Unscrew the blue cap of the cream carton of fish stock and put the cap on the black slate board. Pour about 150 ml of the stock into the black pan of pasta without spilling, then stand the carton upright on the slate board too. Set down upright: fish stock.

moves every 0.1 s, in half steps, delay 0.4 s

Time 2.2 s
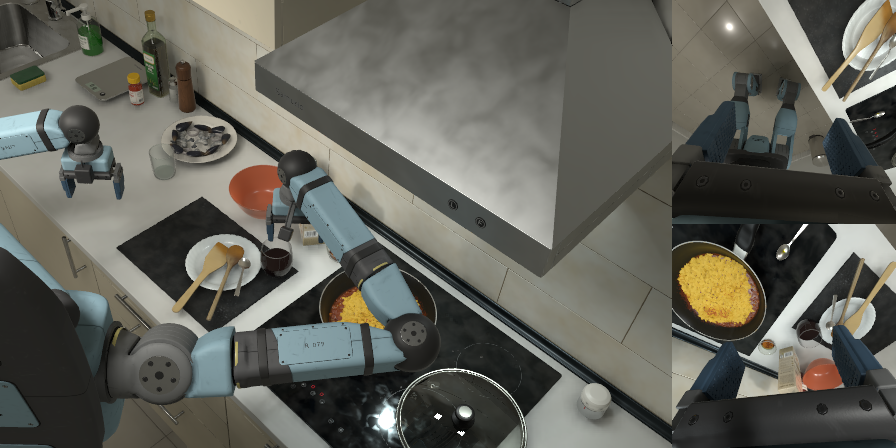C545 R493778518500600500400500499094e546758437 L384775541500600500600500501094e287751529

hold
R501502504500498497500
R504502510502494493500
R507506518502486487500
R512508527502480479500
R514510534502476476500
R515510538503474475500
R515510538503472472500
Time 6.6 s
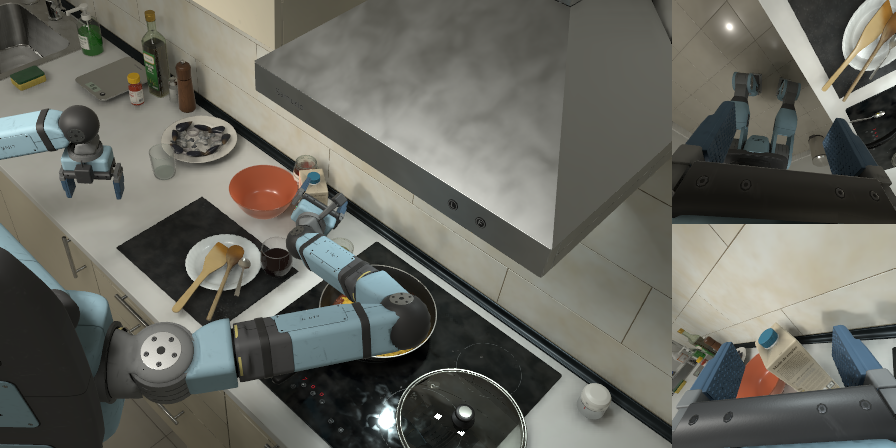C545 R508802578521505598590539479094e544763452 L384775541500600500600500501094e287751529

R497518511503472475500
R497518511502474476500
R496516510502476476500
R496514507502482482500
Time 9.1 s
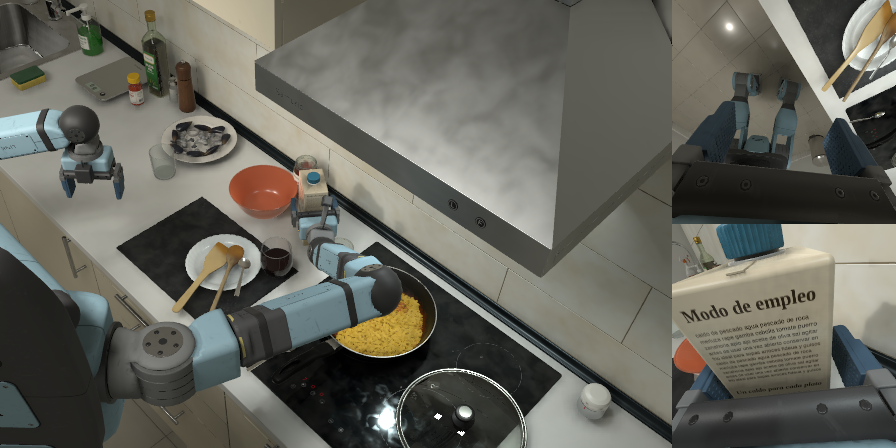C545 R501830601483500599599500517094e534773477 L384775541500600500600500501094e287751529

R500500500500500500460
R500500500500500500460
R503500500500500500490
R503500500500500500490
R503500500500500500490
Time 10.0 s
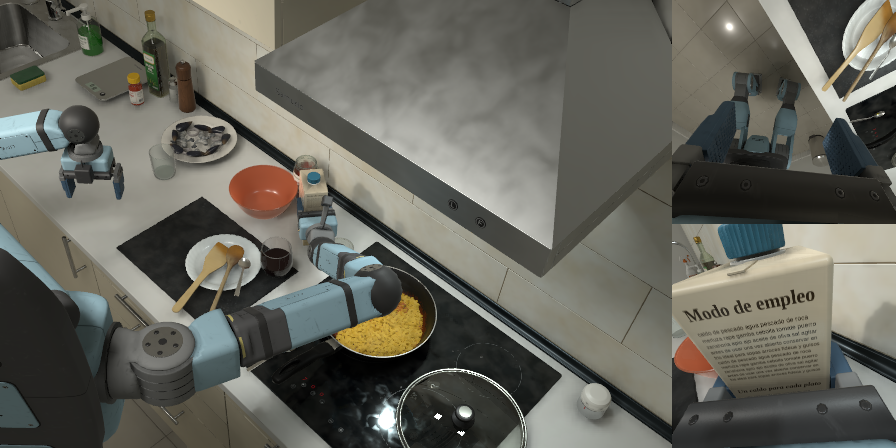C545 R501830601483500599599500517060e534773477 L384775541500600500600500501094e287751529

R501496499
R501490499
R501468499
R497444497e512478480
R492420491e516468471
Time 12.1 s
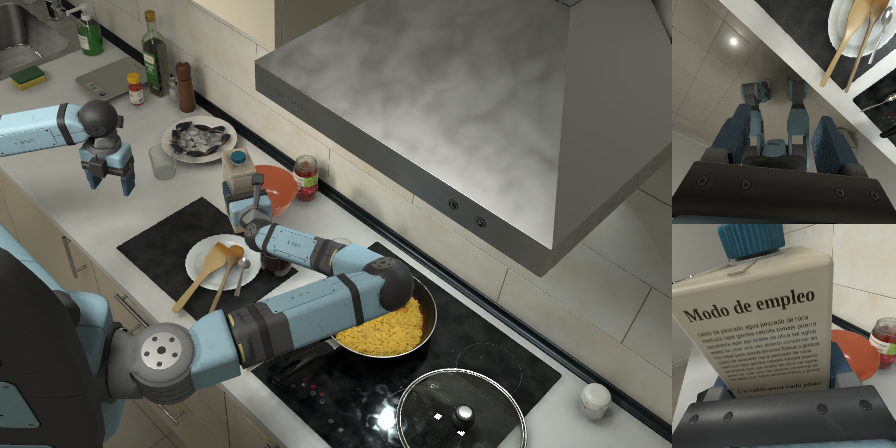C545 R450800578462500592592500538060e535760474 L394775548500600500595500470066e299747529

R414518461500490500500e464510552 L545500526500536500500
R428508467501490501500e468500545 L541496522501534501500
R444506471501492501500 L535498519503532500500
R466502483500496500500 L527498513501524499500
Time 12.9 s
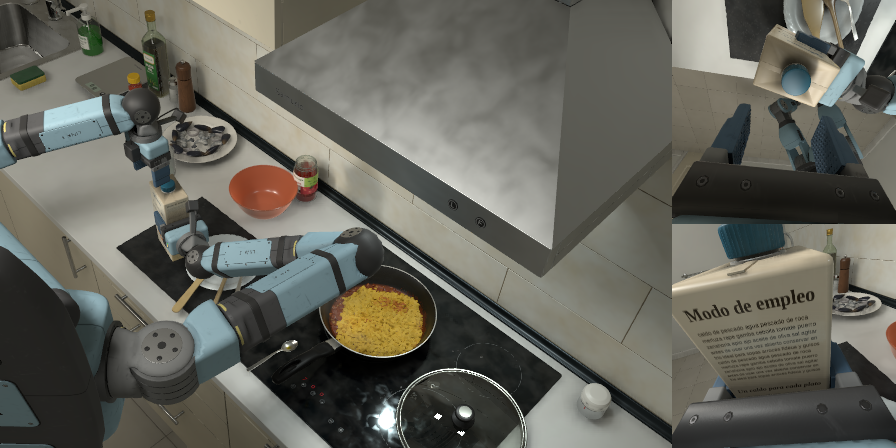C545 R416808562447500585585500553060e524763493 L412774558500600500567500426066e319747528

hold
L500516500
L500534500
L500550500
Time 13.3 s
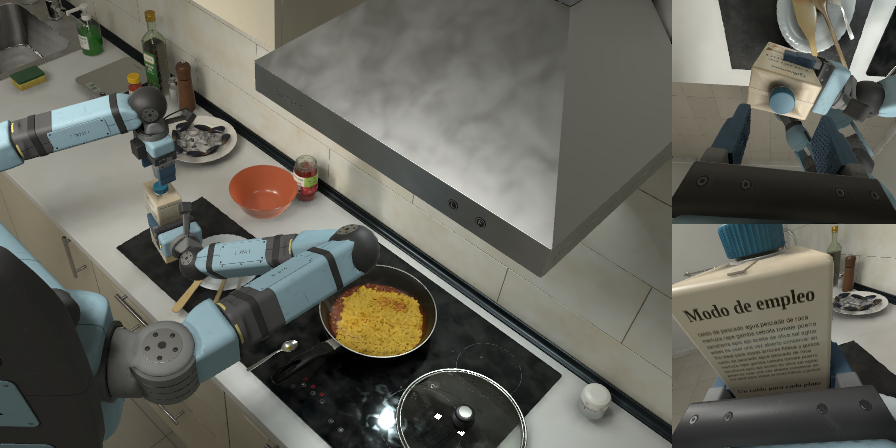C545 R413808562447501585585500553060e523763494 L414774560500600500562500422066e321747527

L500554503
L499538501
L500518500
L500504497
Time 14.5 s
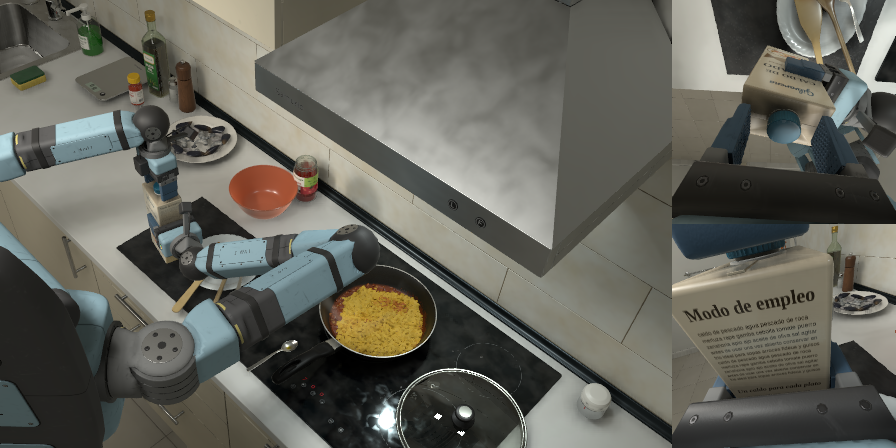C545 R413808562447501585585500553060e523763494 L414787560500600500562500422063e320753528

hold
hold
hold
hold
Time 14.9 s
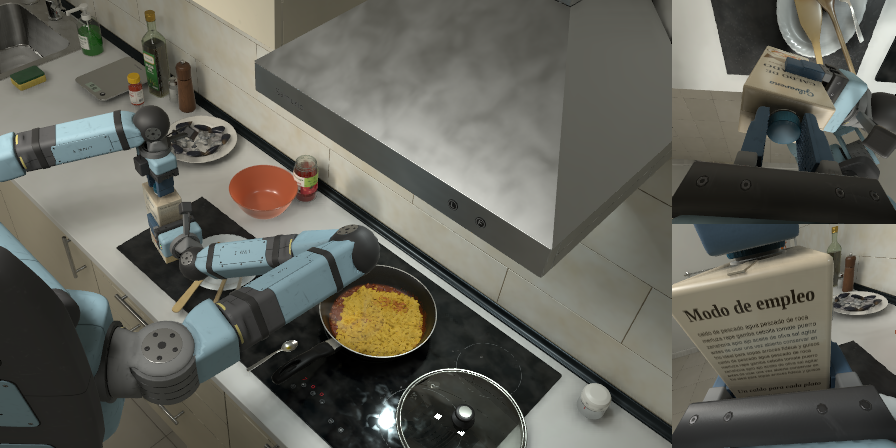C545 R413808562447500585585500553060e523763494 L414787560500600500562500422032e320753528

hold
L500498497
hold
hold
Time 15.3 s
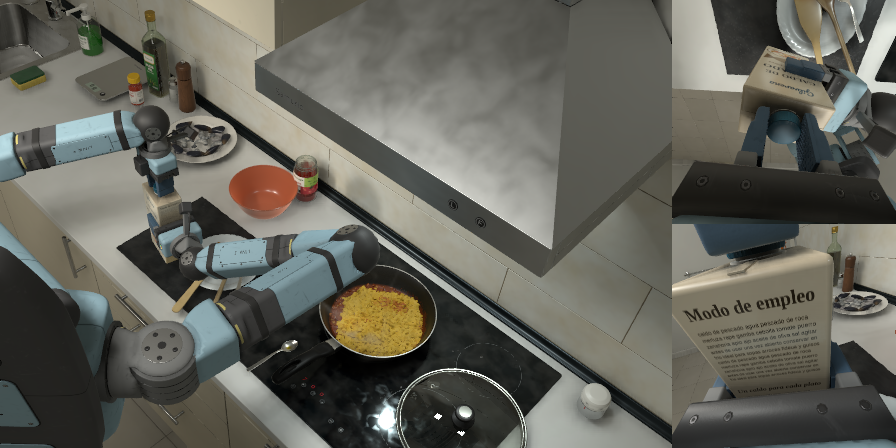C545 R413808562447500585585500553060e523763494 L414787560500600500562500422032e320753528

L499498499
L499498499500492500500
L499498499500454500500
L500498497500412500500
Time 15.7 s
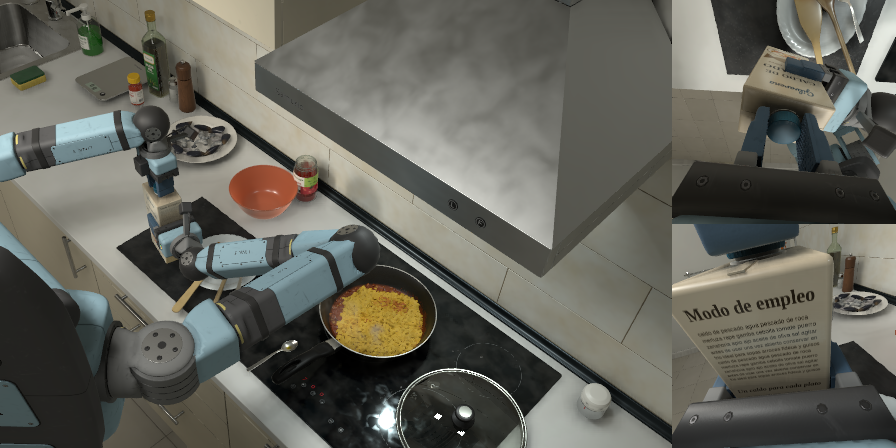C545 R413808561447500585585500553060e523763494 L414787560500600500562500422032e320753528

L500498497500392500500
R500498500 L500498497500390500500
L499498499500390500500
L499498499500390500500
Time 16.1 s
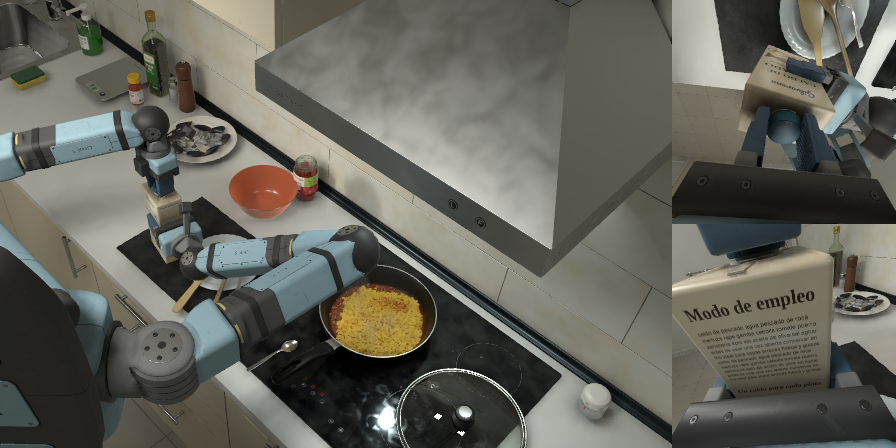C545 R413808561446500584584500554060e523763494 L414787560500600500579500438032e320753528

R500500500500500500500 L500498497500392500500
L501498499500392500500
L501498499501390499500
L500498497501390499500
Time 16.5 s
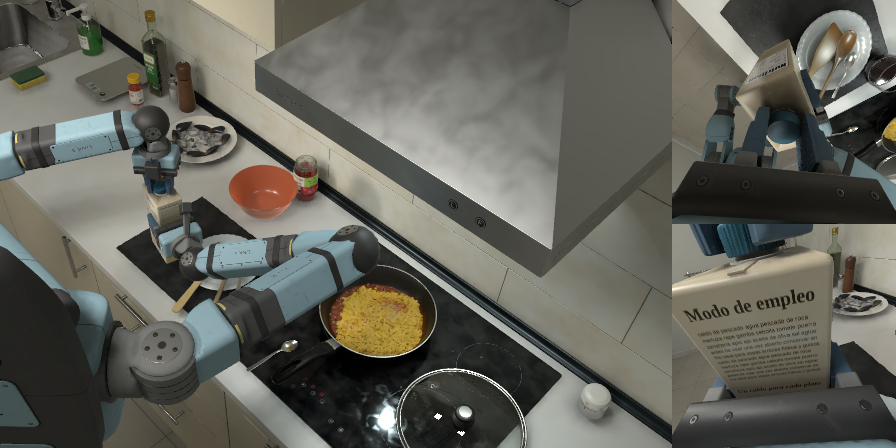C545 R413808561446500584584500554060e523763494 L414787560500600500599500517032e320752528

L499498499500392500500
R497498500 L500498500500392500500
L500498500500392500500
R499498499 L501498499501390499500
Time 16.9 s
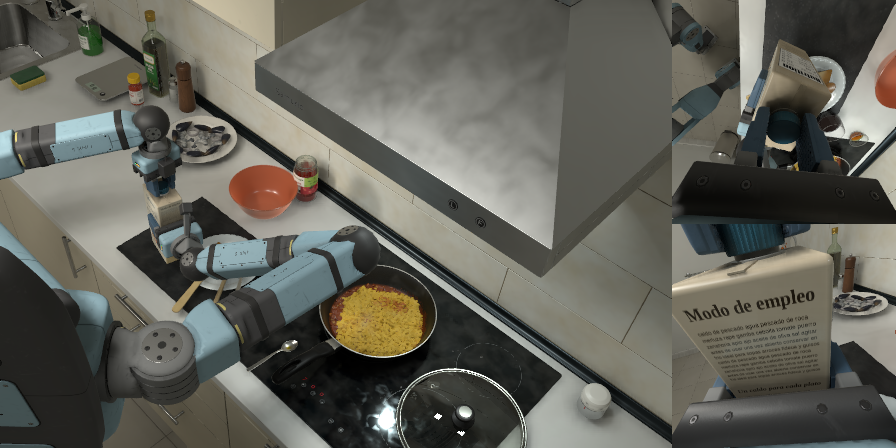C545 R413808562446500584584500554060e523763494 L414787560500600500563500578032e320751528

L501498499503390500500
L501498499501392501500
R499498499 L500498500500392500500
L500498500501390499500
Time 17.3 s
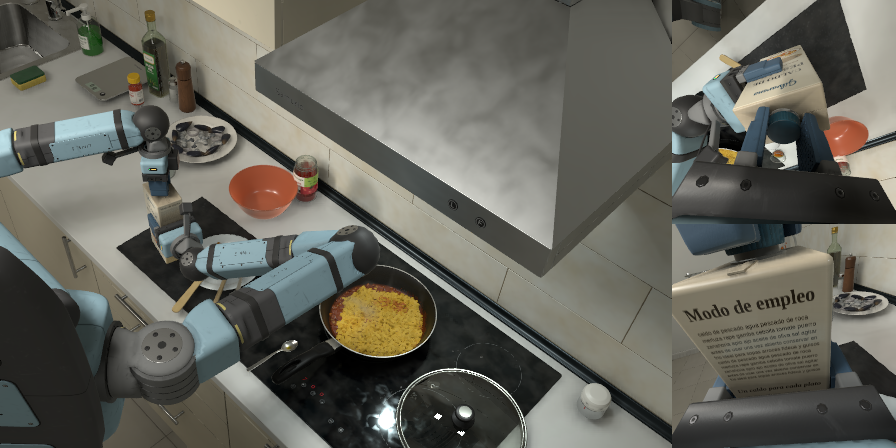C545 R413809562447500585585500553060e523763494 L414787560500600499475501597032e320749528

L500498500501390501500
R499498499 L500498500501392501500
L500498500501392501500
L499498499500390500500
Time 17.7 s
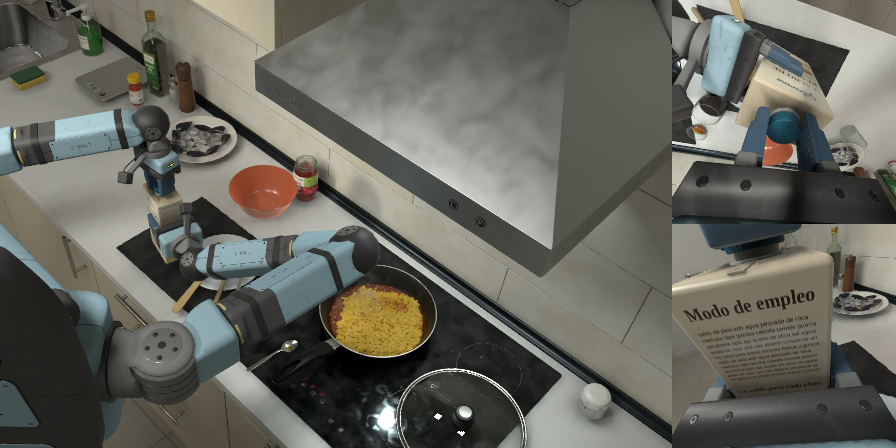C545 R413809562446500584584501554060e523763494 L414787560500600499412500547032e320747528

L499498499500390500500
L499498499501392501500
R501498499 L500498500501392501500e504496499
L501498499500398500500
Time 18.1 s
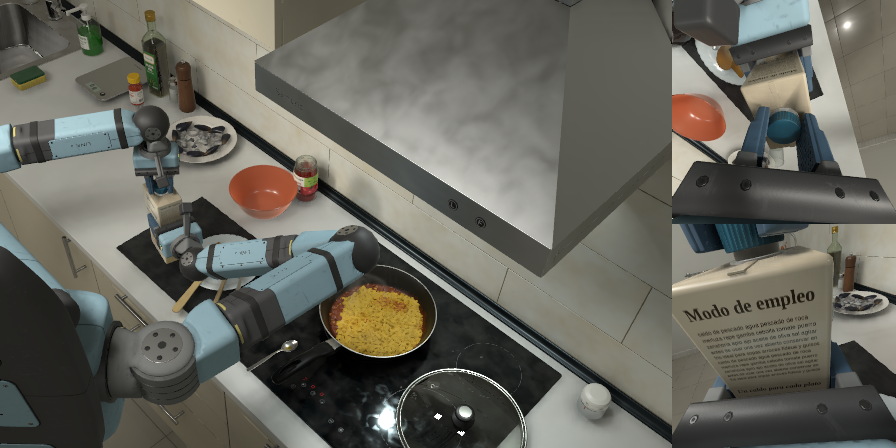C545 R413809562446500584584501554060e522763494 L414787560500600500406500466032e320745527

L499496499499436499500
L499492499
R499496499 L499490499
L500490500
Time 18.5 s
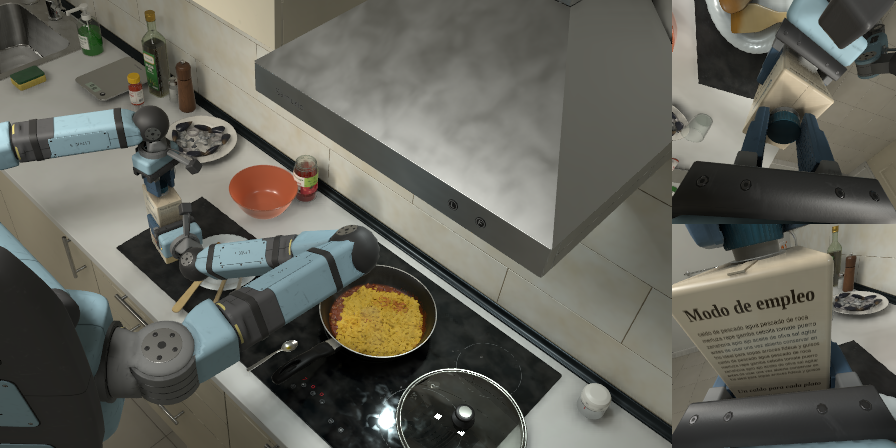C545 R413809562446500584584500554060e523763494 L414786560500600500461500408032e320743527

L500494500
hold
hold
L499492499
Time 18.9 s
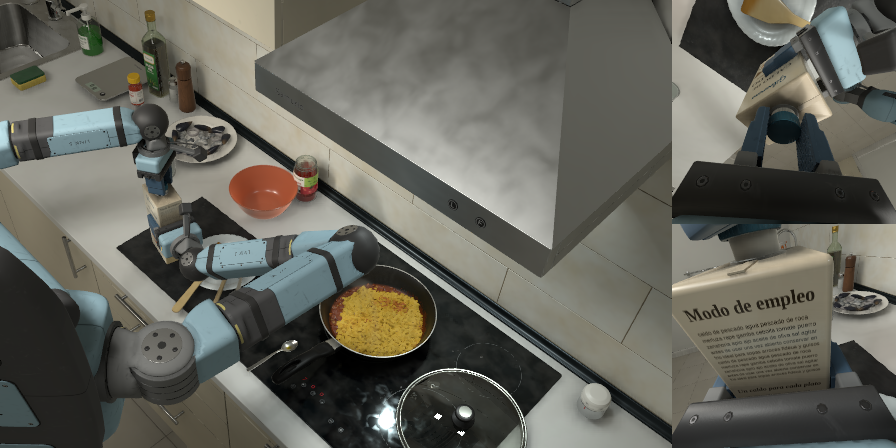C545 R413809562446500584584500554060e522763494 L414785560500600500478500402032e320742527

R501496499 L497484500
R511494494501502501500 L489478511
R527488490501504501500 L476480524
R550482485500508500500 L460494539
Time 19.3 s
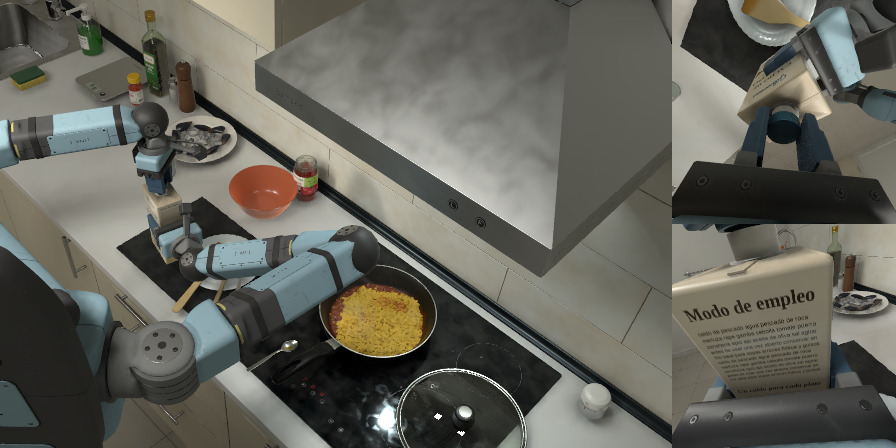C545 R413809562446500584584500554060e522763494 L414784560500600500478500402032e320742526

R571476478500512500500e550506426 L451514547
R588472473501516499500e558512405 L451542547
R602472470501518499500e557504392 L457568542
R606476469503520497500e552496388 L463586536
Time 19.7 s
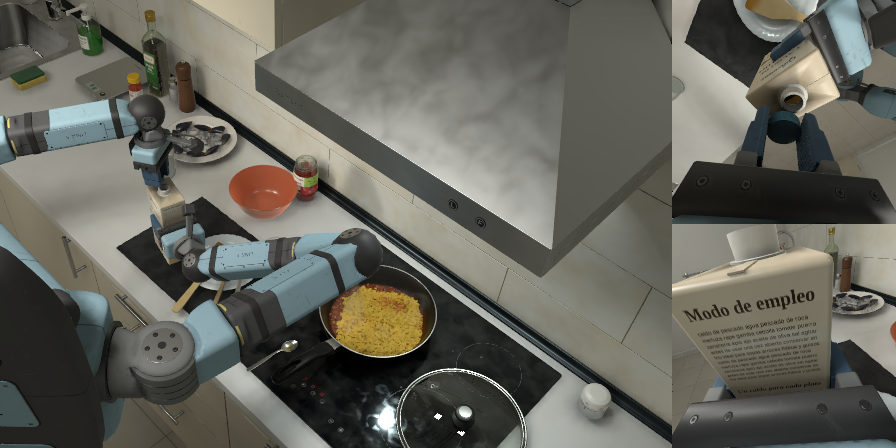C545 R417808560448500586586500552060e527763488 L411780564500600500478500402032e317741527

R606480469504522496500 L470596529
R606488469503524494500 L476602521
R608490470503524494500 L481604515
R608490467503524494500 L490604510
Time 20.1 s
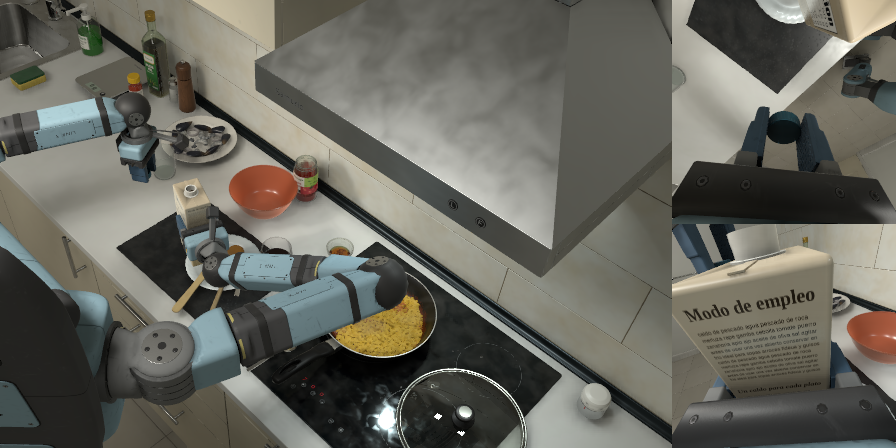C545 R438802554459501591591499541060e539764465 L400792574500600500478500402032e310748529

R609490466502524493500 L493606507
R609490466503524492500 L493606504
R608490467503524492500 L493606504
R608496467502524490500 L496598504
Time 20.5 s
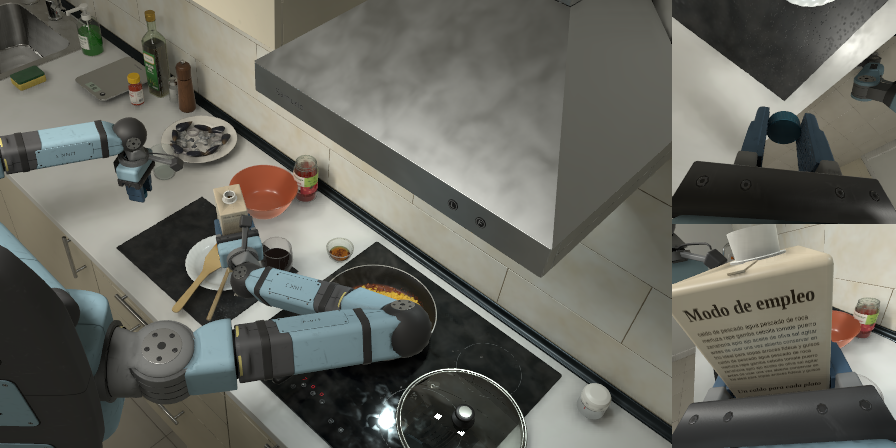C545 R462800548476501597597494524060e546766440 L396815579500600500478500402032e308760531

R609498466502524487500e489510402 L497586503
R608504465500522483500e484512409 L497568500
R607508463497520480500e481504421 L497552500
R604510463496518479500e481496426 L499536501
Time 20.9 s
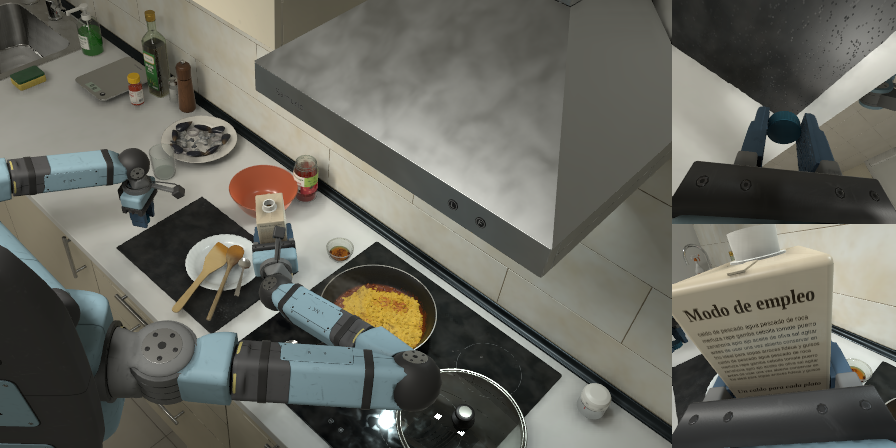C545 R486799540494501600599488506060e546768415 L394838580500600500478500402032e310773530

R605512465496518479500e481496438 L500528500
R607514463497520477500e481502443 L499518499
R605512462496520476500e481502449 L499510499
R605510462496518476500e482498453 L500504500
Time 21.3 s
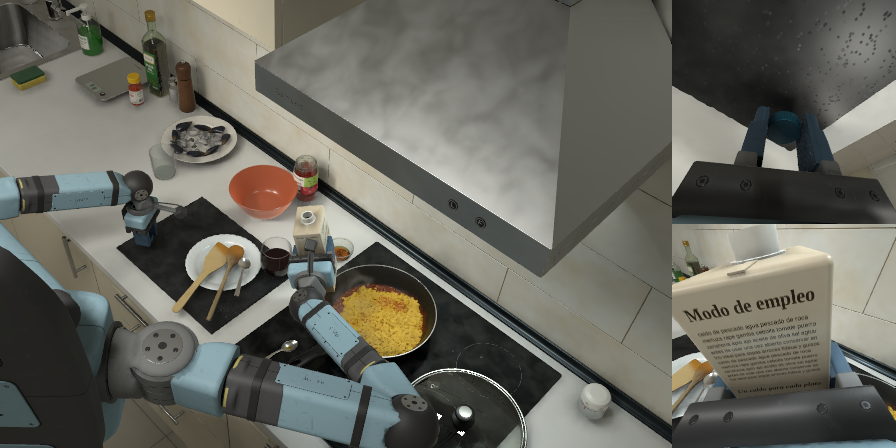C545 R510801532510502599596475490060e542769397 L394852580500600500478500402032e312780529

R605512462496518476500e485498467
R602514465496518476500e488502473
R597514464492518474500e490496479 L499500499500498500526
R591514467489516472500e493494484
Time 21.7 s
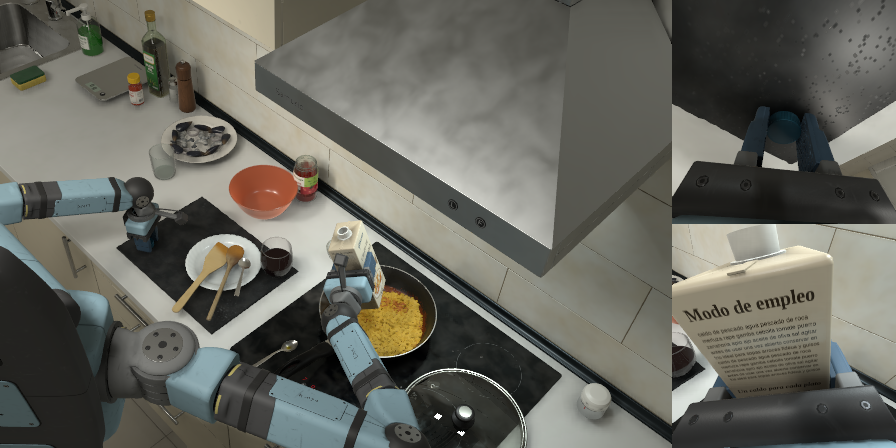C545 R533804524525502597588458478060e538769386 L394856580500600500478500402032e312782529

R582514470488514470500 L497500500500500500500
R572514474489512472500
R564512477490510473500
R547508482490506479500
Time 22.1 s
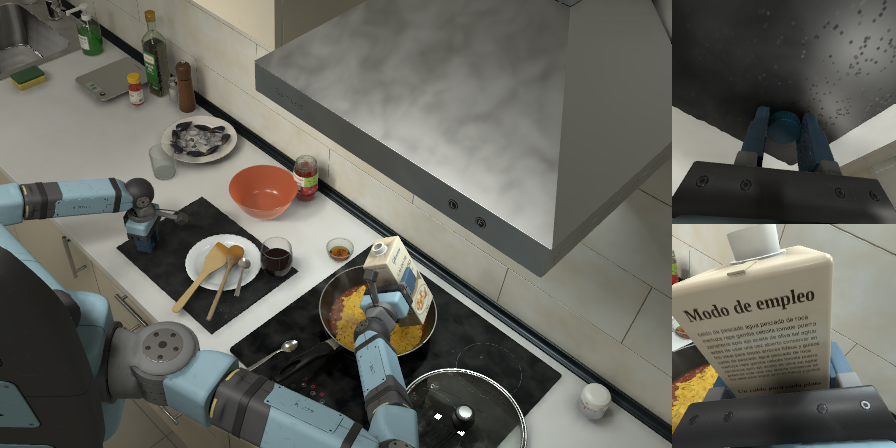C545 R556808517537501593575441470060e536769381 L394856580500600500479500402051e312782529

R527504488495504486500e500498500
R511498494497504491500e500502500
Re500500500
L500498500
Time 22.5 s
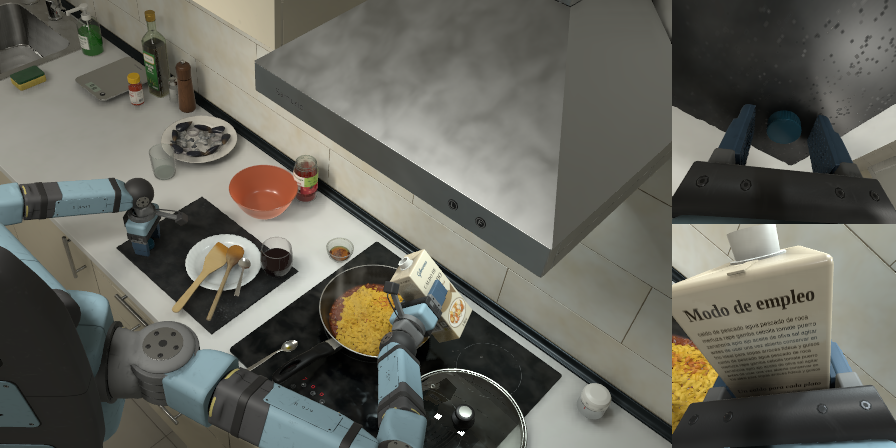C545 R571812511545500589559425471060e536767381 L394856580500600500478500402058e312782529

hold
hold
hold
hold
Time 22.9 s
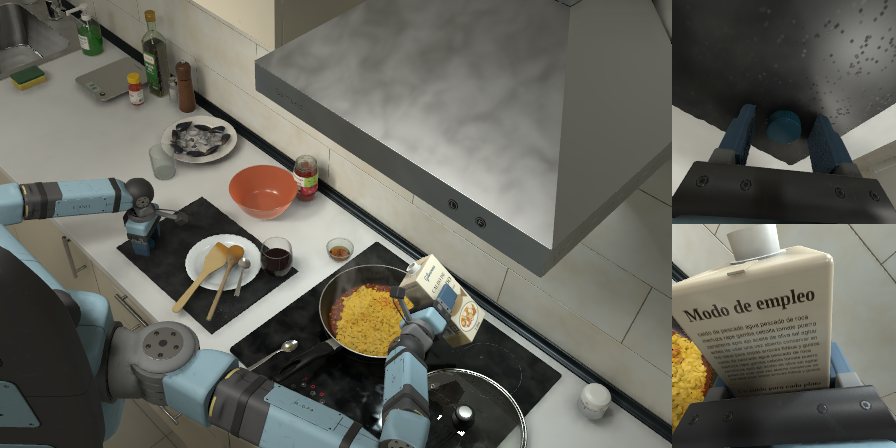C545 R574812510547500588555421471060e536767381 L394856580500600500478500402058e312782529

R497494500
hold
hold
hold
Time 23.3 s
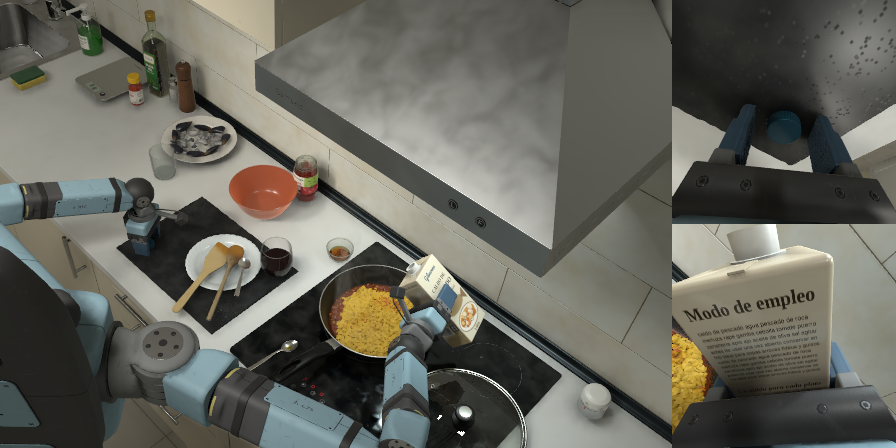C545 R574812510547500588555421471060e536767381 L394856580500600500478500402058e313782529

R499500499497500494500 L499490499
R501504499494500489500 L497476497
R504508496492500483500 L490456496
R506514494489500477500 L479442490
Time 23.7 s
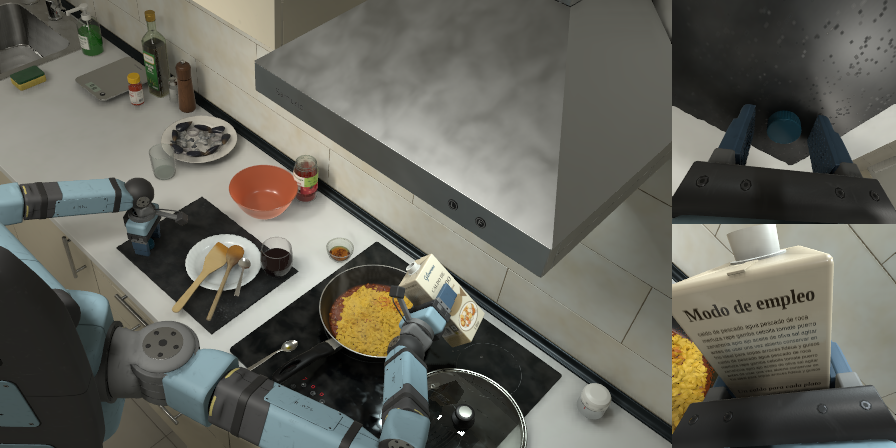C545 R574812510547500588555421471060e536767381 L394856580500600500478500402058e313782529

R506516494486500472500 L459434481
R506514494486500472500e504498510 L445432472
R504508496488500476500 L431432467
R503502497489500480500 L423436461
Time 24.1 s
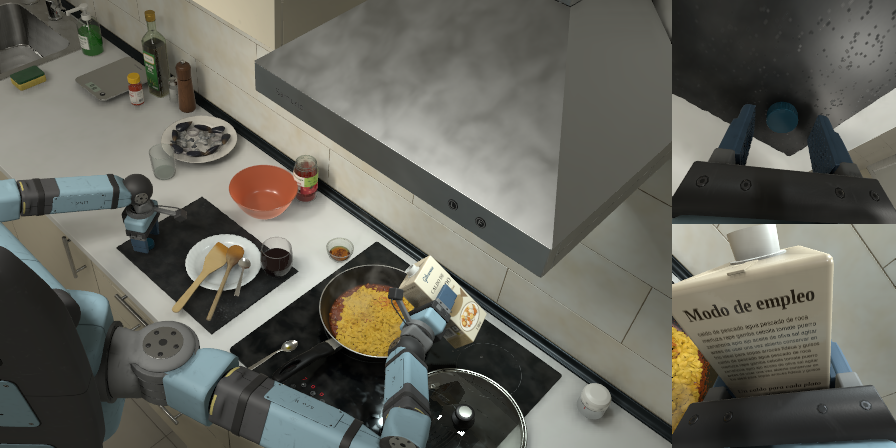C545 R575814510547500588547415475060e537765383 L393849580500600500478500402058e308776530

R501496499492500483500 L418440459
R500492500493500484500 L420446461
R500490500493500484500 L431458467
R500490497495500486500 L449470474e448472487
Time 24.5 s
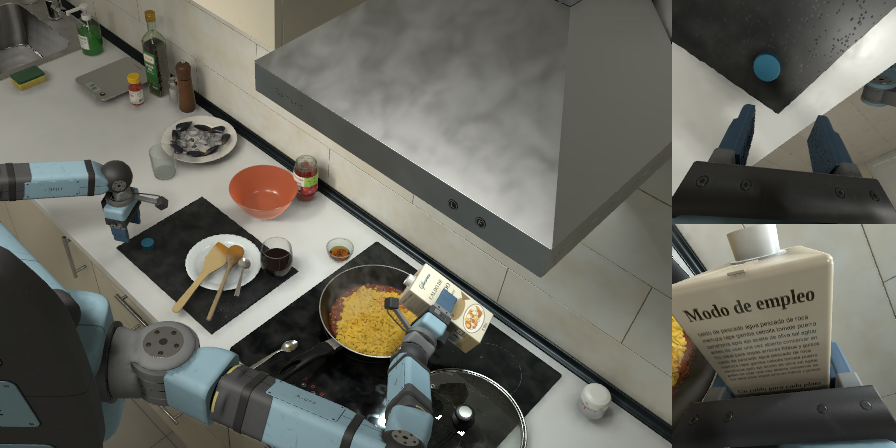C545 R576818509547500589531406484060e538764385 L380835573500600501478501402058e289766531

R500492497494500489500 L469482485
R501494499496500490500 L485492493
R500494500496500493500 L494498497
R499494501499500496500
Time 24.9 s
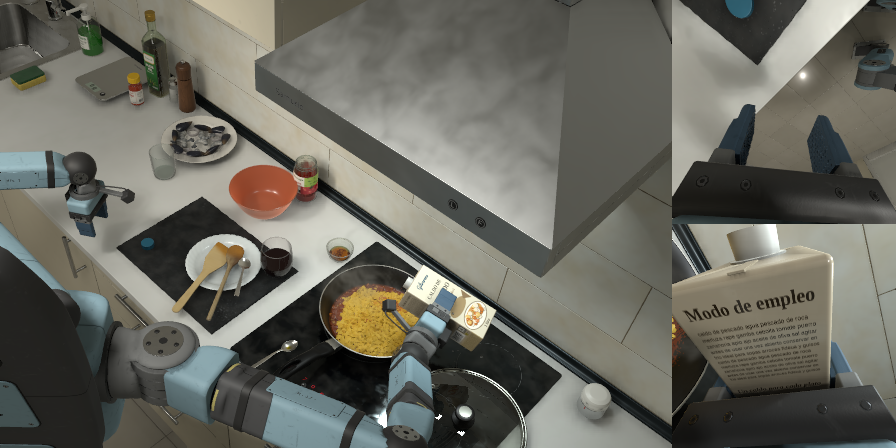C545 R577817509546500589520403490060e538763385 L365824565501600500478501402058e272759528

R499496499500500497500
R499496499
hold
hold
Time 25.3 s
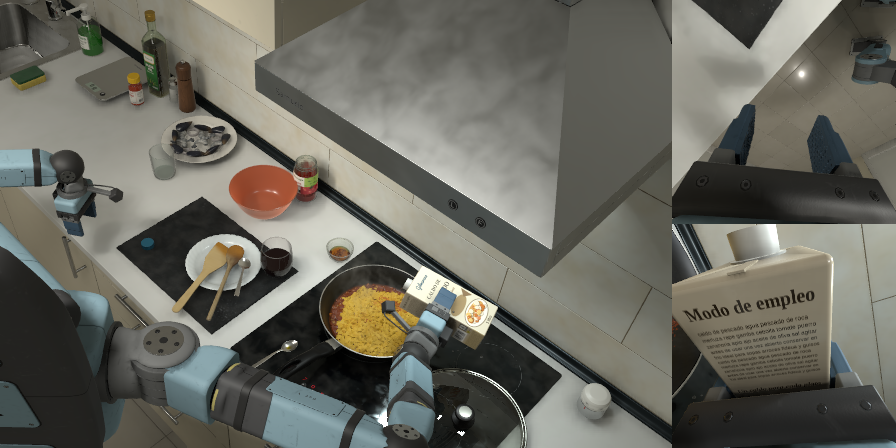C545 R577816509546500589514401493060e538762385 L362822564500600500479500402058e270758527

hold
hold
L497500500
hold
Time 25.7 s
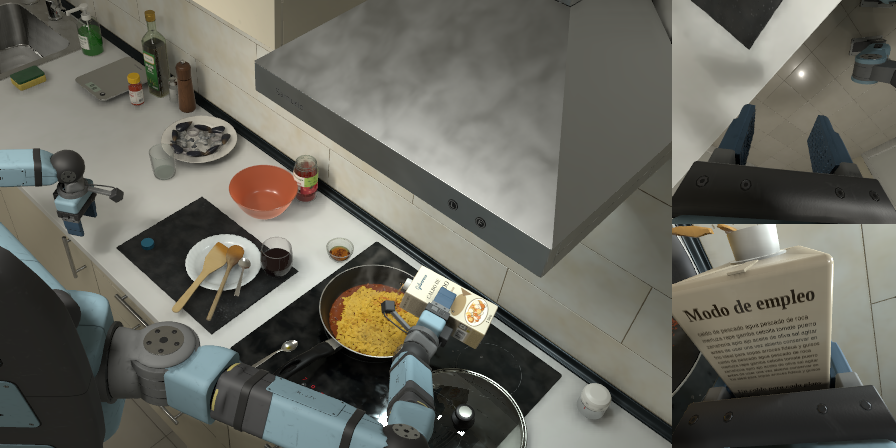C545 R577816509546500589514401493060e538762385 L362822564500600500478500402058e271758527

hold
hold
hold
hold
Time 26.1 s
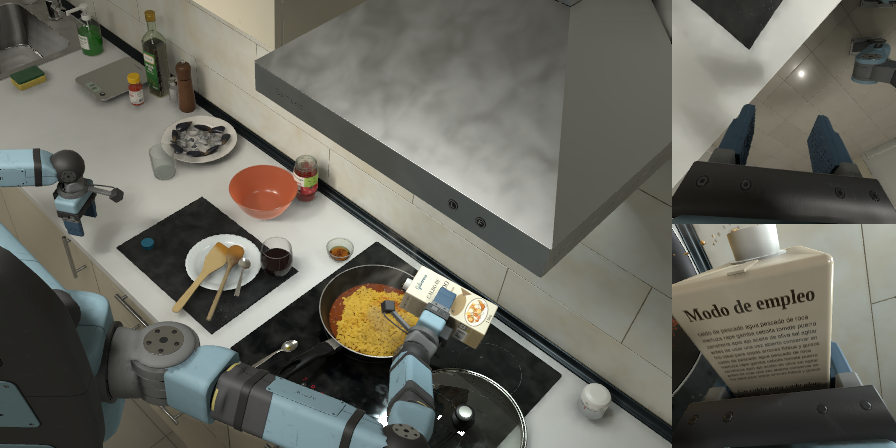C545 R577816509546500589514401493060e538762385 L362822564500600500478500402058e270758527

R500494500499500496500
R500492500499500493500
R499490499497500491500
R499490499496500493500
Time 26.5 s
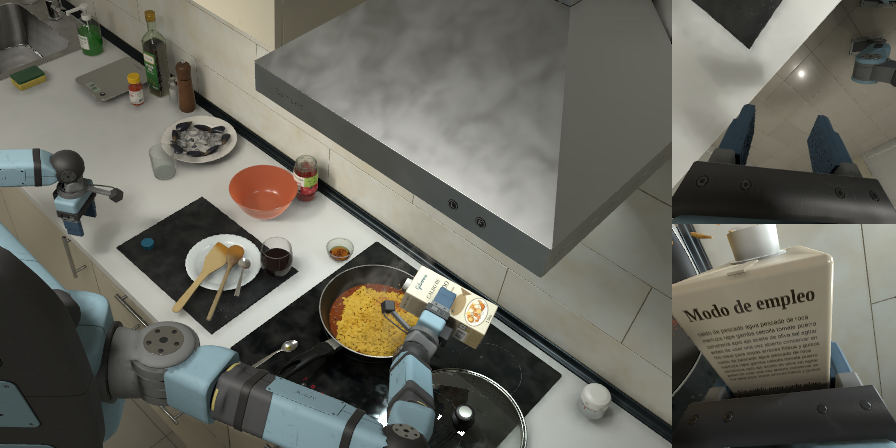C545 R577816509546500589514401493060e538762385 L362823564500600500478500402058e270758527

R499490499496500493500
R497490500497500491500
hold
hold
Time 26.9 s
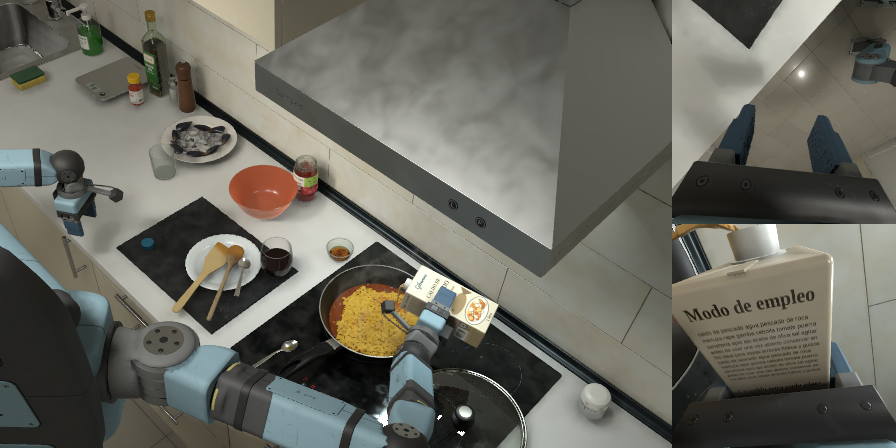C545 R577815509546500589510401495060e538761385 L362823564500600500478500402058e270758527

R500496500
hold
hold
hold
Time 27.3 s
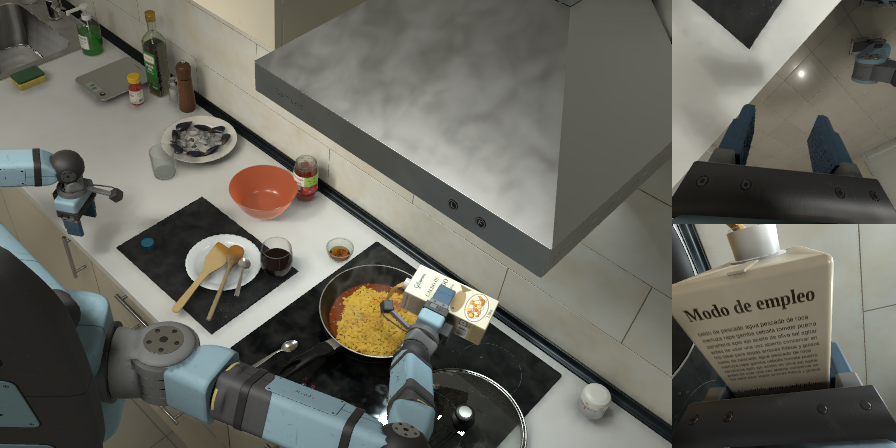C545 R577814509546500589506400496060e538761385 L362823564500600500478500402058e270758527

R499496499
hold
hold
hold
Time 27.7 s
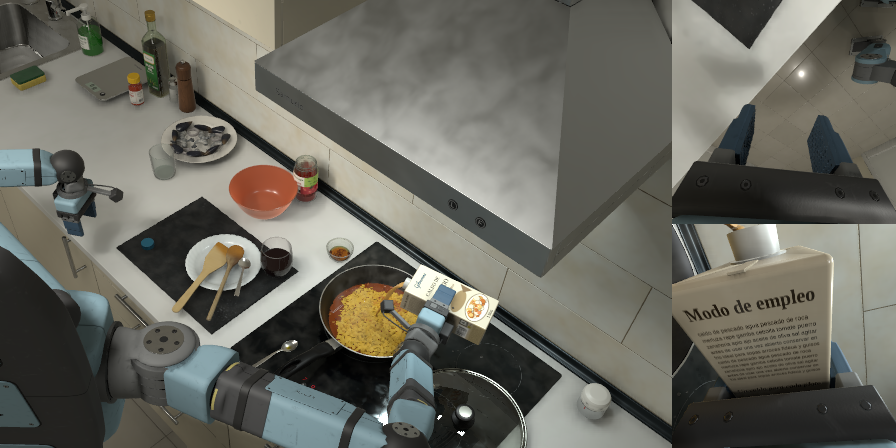C545 R577814509546500589506400496060e538761385 L362823564500600500478500402058e270758527

hold
hold
hold
hold
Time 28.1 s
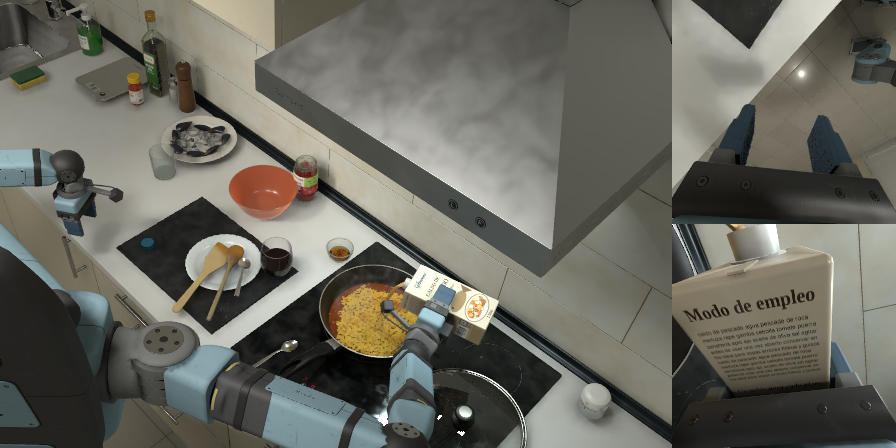C545 R577814509546500589506400496060e538761385 L362823564500600500478500402058e270758527

hold
hold
hold
hold
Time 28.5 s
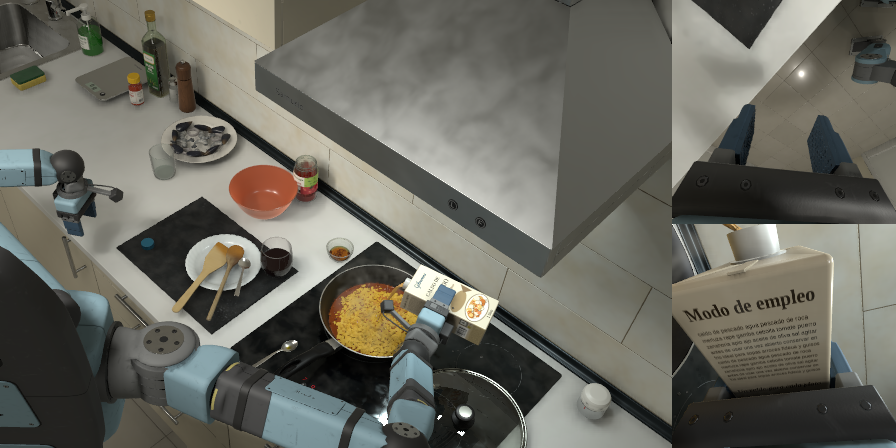C545 R577814509546500589506400496060e538761385 L362823564500600500478500402058e270758527

hold
hold
hold
hold
